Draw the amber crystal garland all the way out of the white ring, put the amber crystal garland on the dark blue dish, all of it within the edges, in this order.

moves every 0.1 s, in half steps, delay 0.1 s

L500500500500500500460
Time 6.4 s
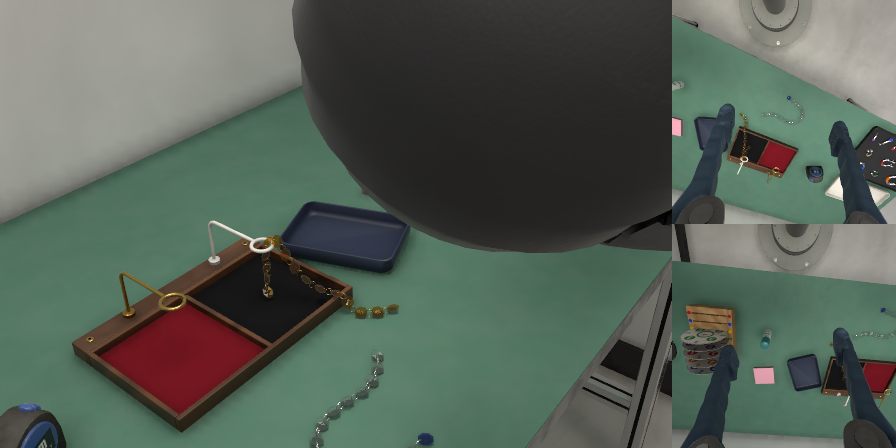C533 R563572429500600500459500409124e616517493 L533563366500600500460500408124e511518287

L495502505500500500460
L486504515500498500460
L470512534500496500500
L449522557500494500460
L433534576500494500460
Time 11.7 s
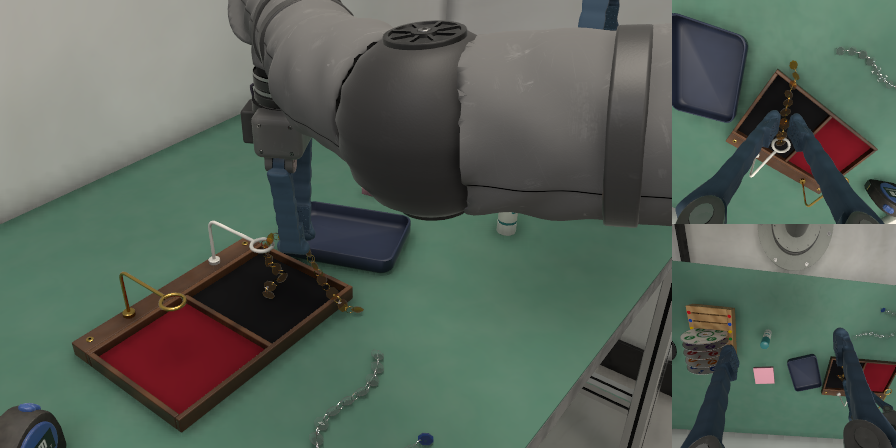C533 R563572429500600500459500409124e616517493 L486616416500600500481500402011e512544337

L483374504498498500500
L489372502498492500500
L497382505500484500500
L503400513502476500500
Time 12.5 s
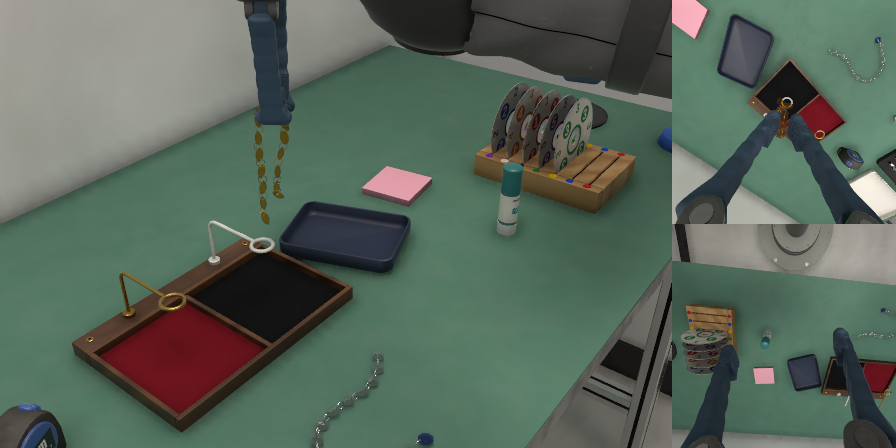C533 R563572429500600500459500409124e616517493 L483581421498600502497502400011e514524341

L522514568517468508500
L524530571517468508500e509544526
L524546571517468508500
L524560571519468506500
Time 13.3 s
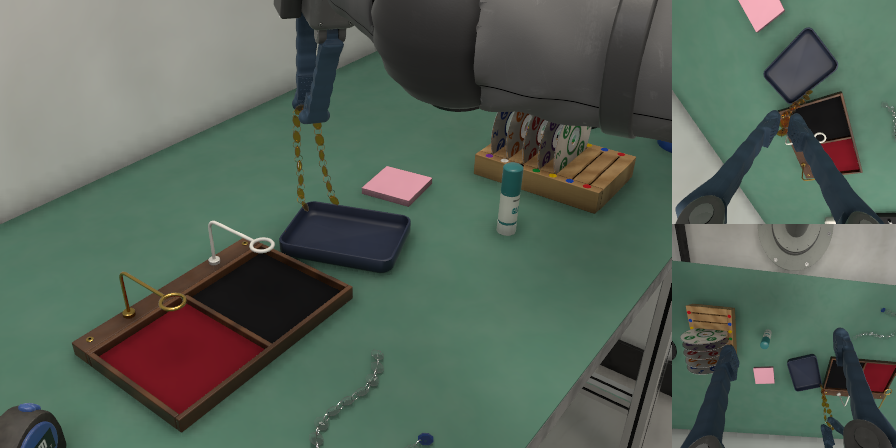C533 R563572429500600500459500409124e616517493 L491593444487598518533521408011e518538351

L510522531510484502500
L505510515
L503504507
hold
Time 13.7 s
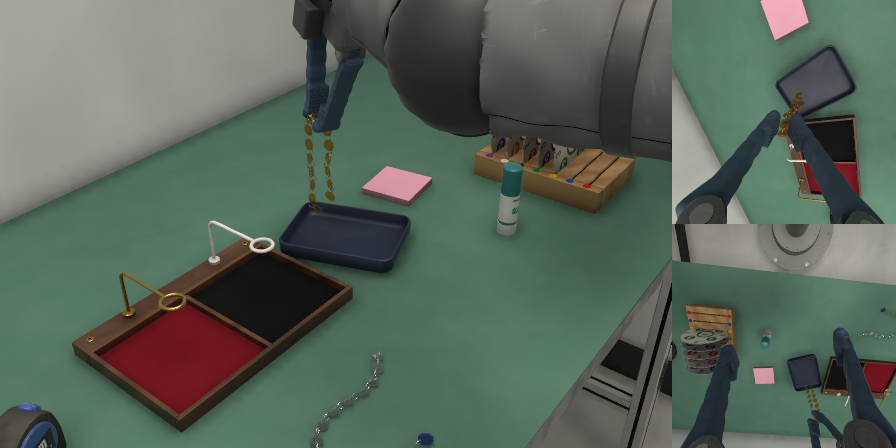C533 R563572429500600500459500409124e616517493 L493598450483596522543528414011e519542354

hold
hold
hold
hold
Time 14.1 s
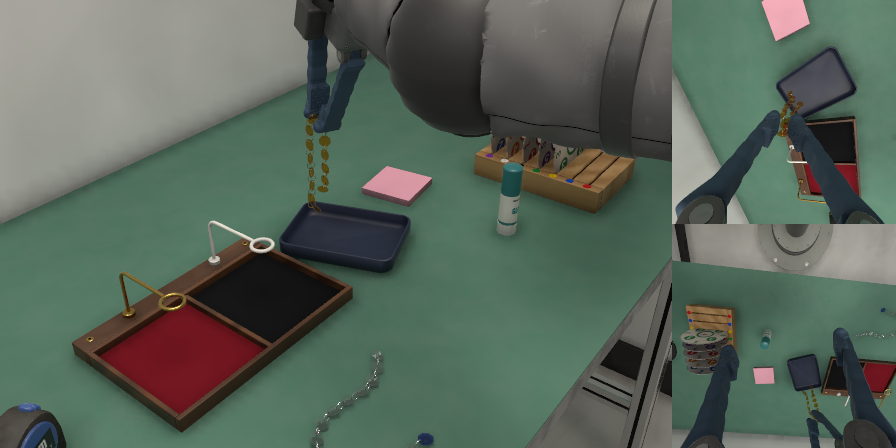C533 R563572429500600500459500409124e616517493 L493598450483596522543528414011e520542354

hold
hold
hold
L500500500502500500500
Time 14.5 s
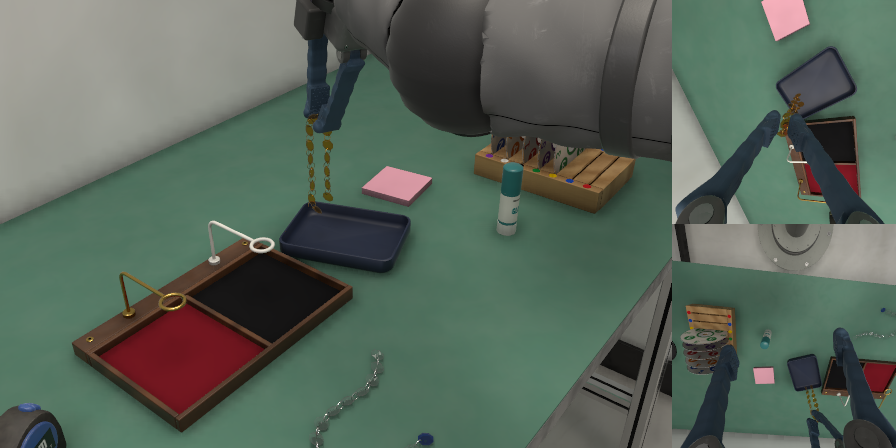C533 R563572429500600500459500409124e616517493 L493598450483596522543527414011e520542354

hold
hold
hold
hold
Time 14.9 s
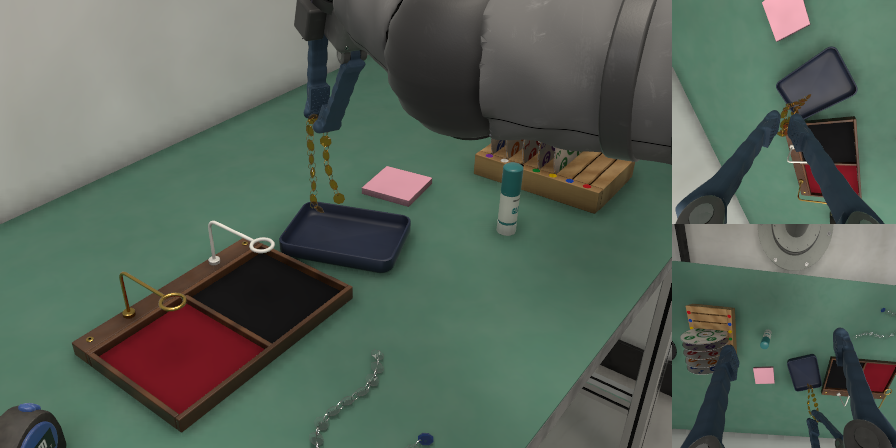C533 R563572429500600500459500409124e616517493 L493598450483596523543528414011e519543353

hold
hold
hold
hold
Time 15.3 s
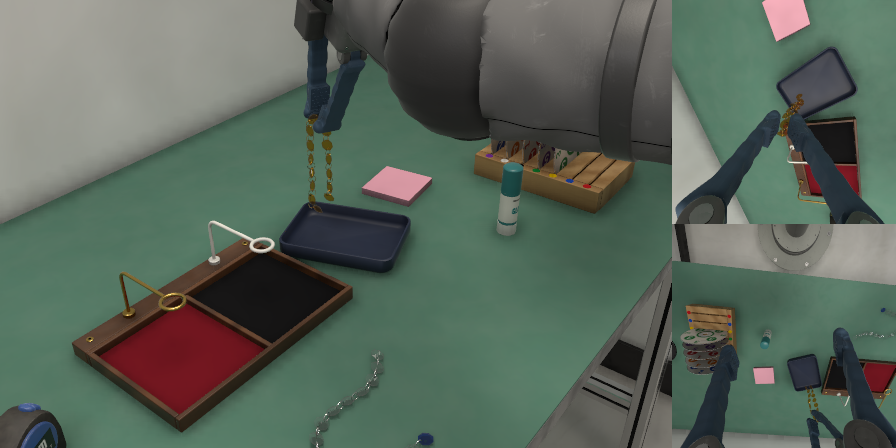C533 R563572429500600500459500409124e616517493 L493598450483596523543528414011e519543353

hold
hold
hold
hold
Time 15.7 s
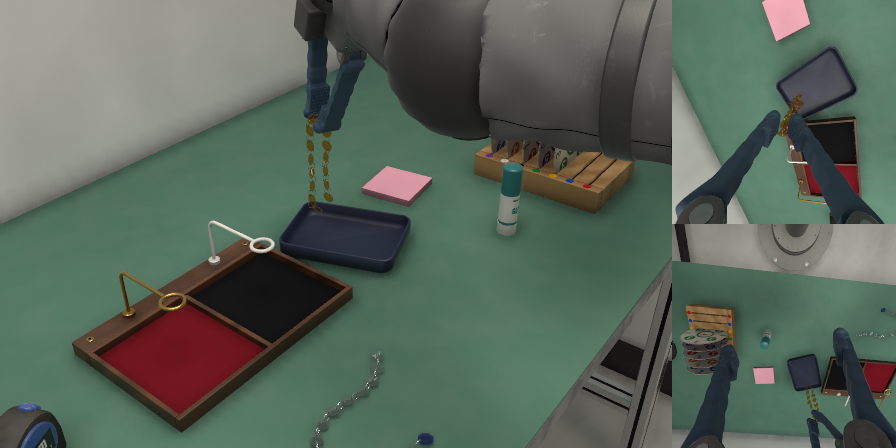C533 R563572429500600500459500409124e616517493 L493598450483596523543528414011e519543353

hold
hold
hold
hold
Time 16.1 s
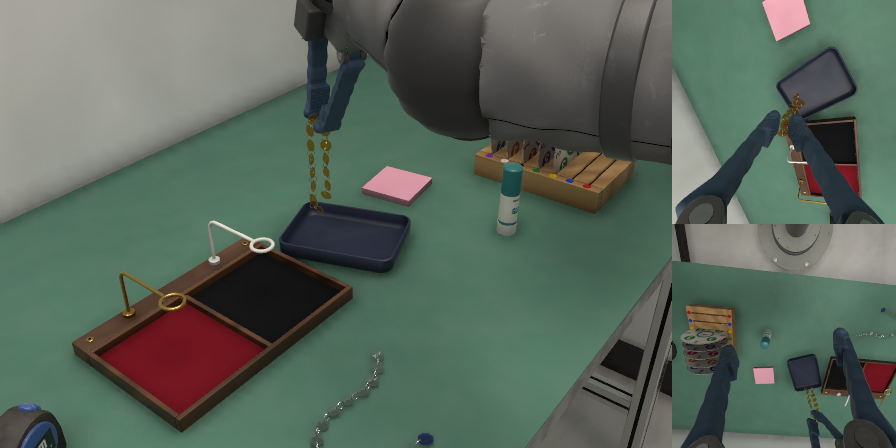C533 R563572429500600500459500409124e616517493 L493598450483596523543528414011e519543353

hold
hold
hold
hold
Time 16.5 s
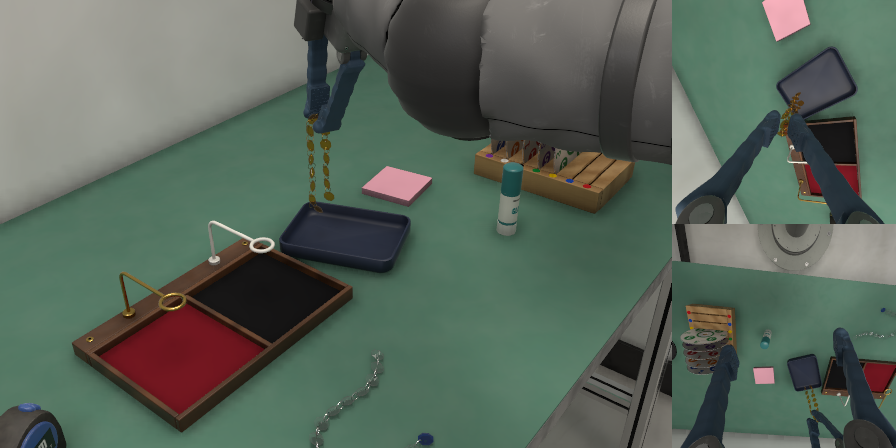C533 R563572429500600500459500409124e616517493 L493598450483596523543528414011e519543353

hold
hold
hold
hold
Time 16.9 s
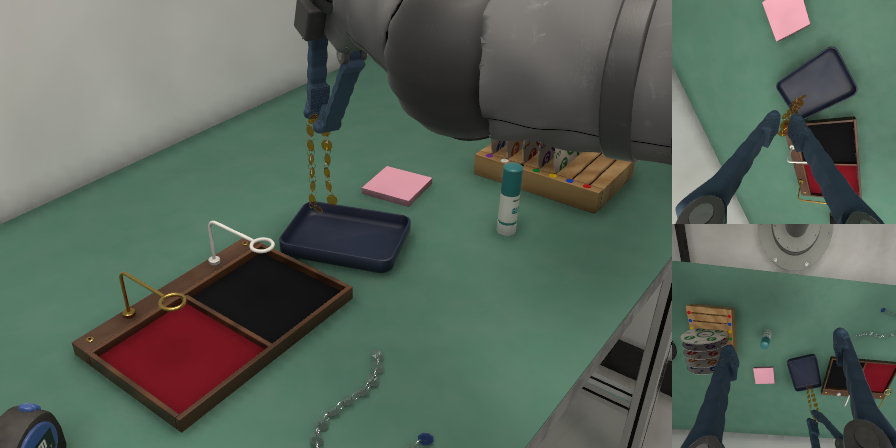C533 R563572429500600500459500409124e616517493 L493598450483596523543528414011e519543353

hold
hold
hold
hold
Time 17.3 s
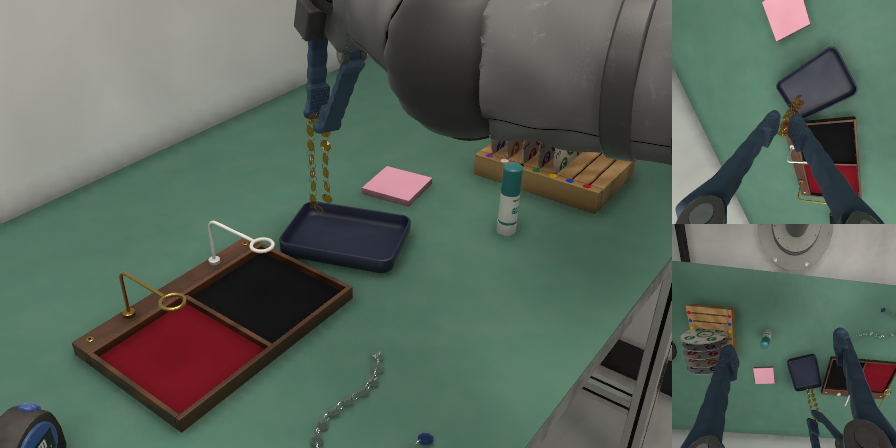C533 R563572429500600500459500409124e616517493 L493598450483596523543528414011e519543353

hold
hold
hold
hold
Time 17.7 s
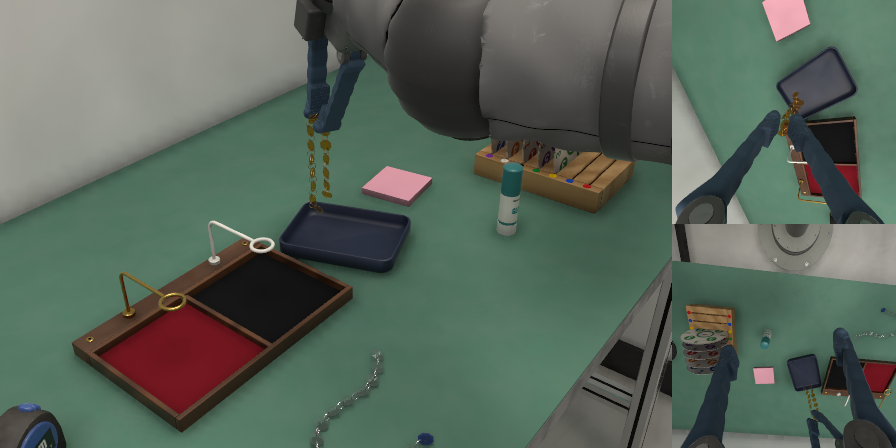C533 R563572429500600500459500409124e616517493 L493598450483596523543528414011e519543353

hold
hold
hold
hold
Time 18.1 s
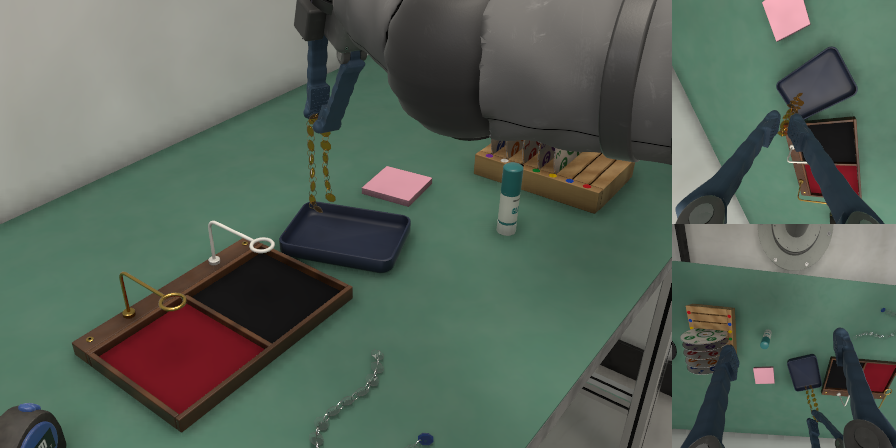C533 R563572429500600500459500409124e616517493 L493598450483596523543528414011e519543353

L500518500495500497500
L500538500491500494500
L500564500488500491500
L502582498488500491500
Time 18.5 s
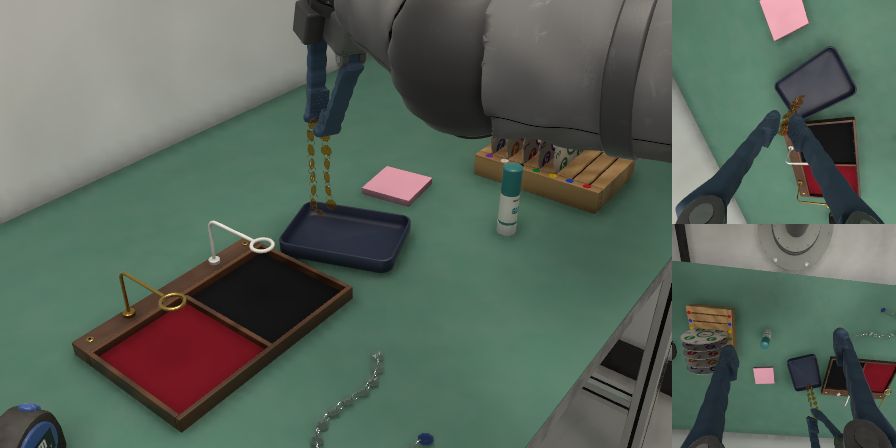C533 R563572429500600500459500409124e616517493 L493600450485597521543526414011e520543355

L513596497488500491500
L524604493488500491500
L533598489488500491500e526552522
L538588486488500491500
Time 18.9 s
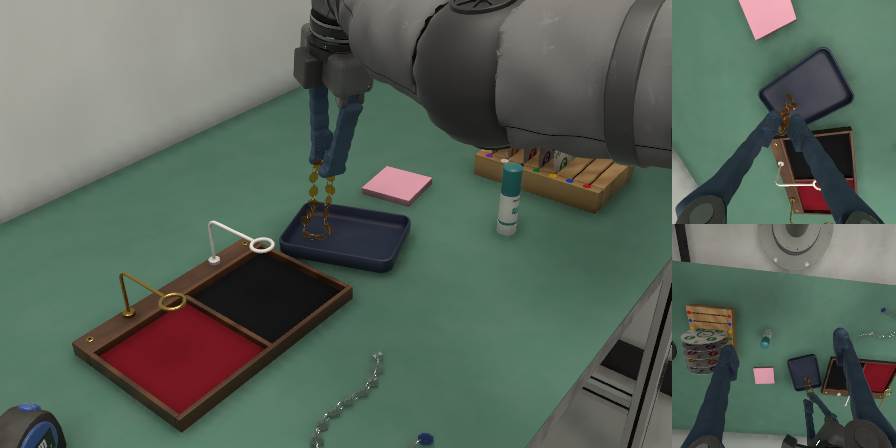C533 R563572429500600500459500409124e616517493 L495615450490599514544517412011e525549361

L537576488490500492500
L535564489491498494500
L528552492
L520538492
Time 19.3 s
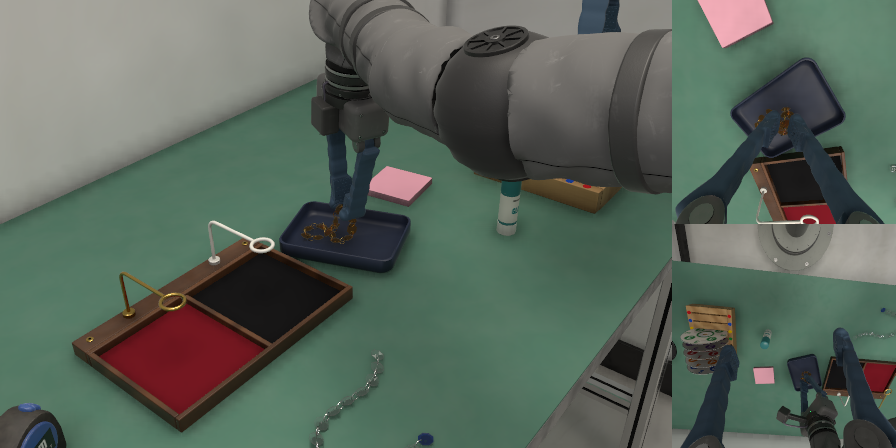C533 R563572429500600500459500409124e616517493 L502630448495600507545508411011e529557364

L511522494
L505510497500500498500
L502502500
hold
